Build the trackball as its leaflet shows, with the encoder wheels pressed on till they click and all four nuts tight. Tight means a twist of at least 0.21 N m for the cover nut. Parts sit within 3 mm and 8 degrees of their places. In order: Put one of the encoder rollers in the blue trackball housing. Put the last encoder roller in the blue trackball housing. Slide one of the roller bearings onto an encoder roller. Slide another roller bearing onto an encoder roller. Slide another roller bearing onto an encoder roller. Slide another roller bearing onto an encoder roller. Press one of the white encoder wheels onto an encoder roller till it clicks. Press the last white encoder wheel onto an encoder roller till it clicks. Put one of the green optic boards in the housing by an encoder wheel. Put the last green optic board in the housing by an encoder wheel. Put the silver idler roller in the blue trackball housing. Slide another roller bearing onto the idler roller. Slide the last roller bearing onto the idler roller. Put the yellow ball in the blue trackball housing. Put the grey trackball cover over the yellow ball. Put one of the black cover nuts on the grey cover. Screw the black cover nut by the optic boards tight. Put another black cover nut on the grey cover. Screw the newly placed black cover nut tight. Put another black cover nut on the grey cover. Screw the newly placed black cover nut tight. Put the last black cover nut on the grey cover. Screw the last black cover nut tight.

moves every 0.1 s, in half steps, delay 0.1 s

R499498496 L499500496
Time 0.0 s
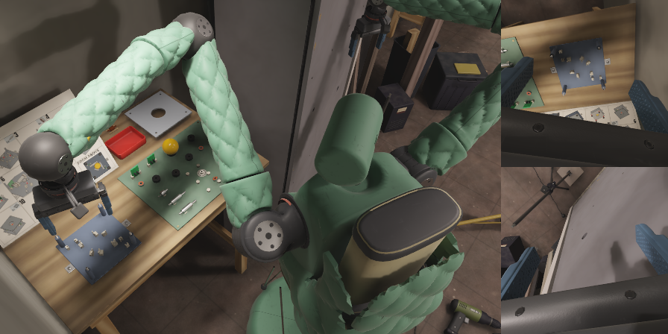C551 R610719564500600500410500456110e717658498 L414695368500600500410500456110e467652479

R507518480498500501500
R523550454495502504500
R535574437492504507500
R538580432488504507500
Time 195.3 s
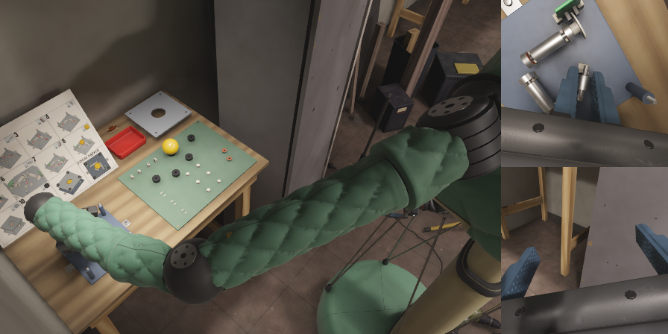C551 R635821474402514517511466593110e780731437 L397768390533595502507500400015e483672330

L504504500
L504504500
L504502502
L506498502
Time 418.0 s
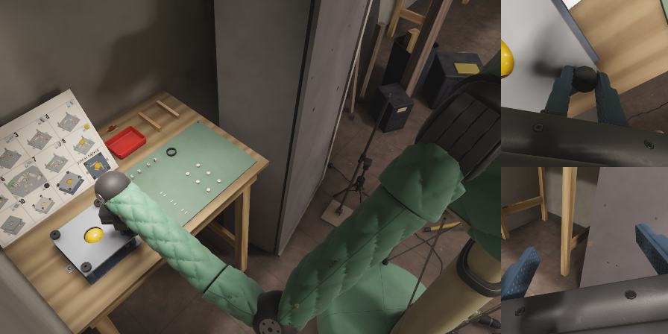C551 R635821474402514517511466593110e780731437 L421762399499600500600501504026e524731330

L502496502500548498500
L502496500500590500500e471448454
L502496500500608500500
L502496498498612500500
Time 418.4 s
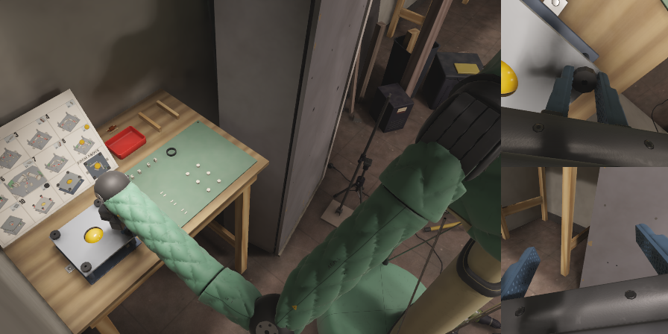C551 R635821474402514516511466593110e780731437 L421762400499600500592501462025e519723322

L502496500498616500500
L502496500498612500500
L502496500498616500500
L502496500498616502500
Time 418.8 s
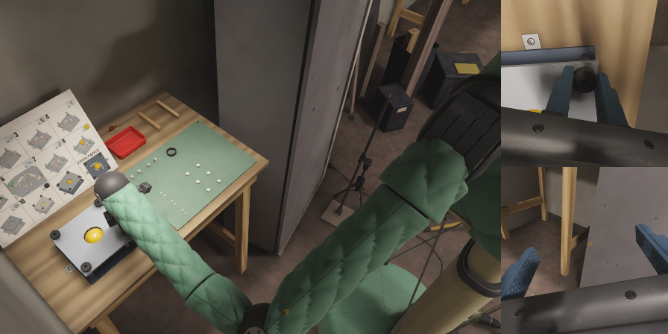C551 R635821474402514517511466593110e780731437 L421762400500600500544501410025e515713316

L502496500498616502500
L502496500498616500500
L502496500498614500500
L502496500498614502500
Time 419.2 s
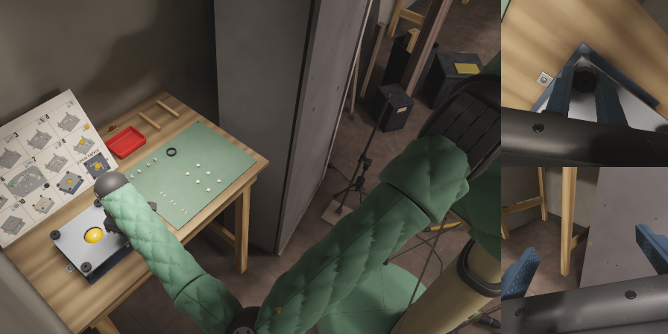C551 R635821474402514517511466593110e780731437 L421762400500600500452500412025e508699309

L502496500498614502500
L502496500498614502500
L502496500498614502500
L502496500500612502500
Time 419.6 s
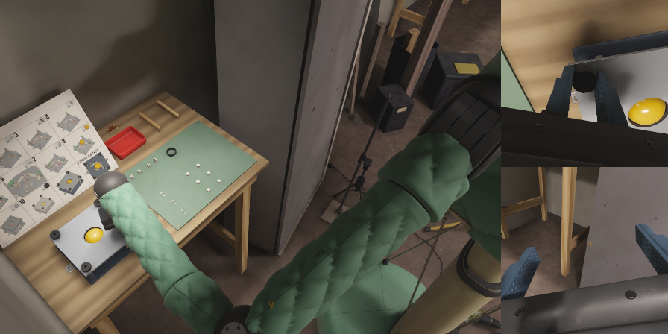C551 R635821474402514517511466593110e780731437 L421762400500600500403500476025e504690307

L504496500500616500500
L504496500498614500500
L504496500498618502500
L502494500500616502500
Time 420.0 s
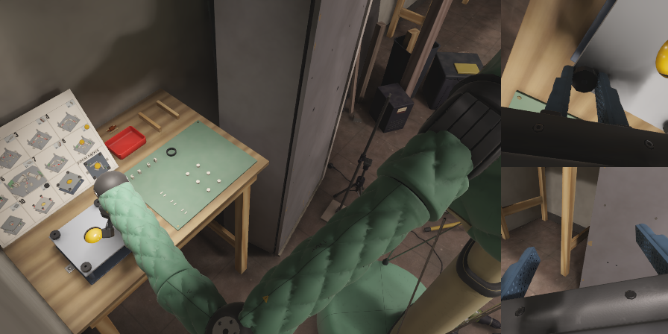C551 R635821474402514517511466593110e780731437 L421762400500600500411500546027e502685306

L502494500500618500500
L502494500500610500500
L502494500500570500500
L502494500500528500500
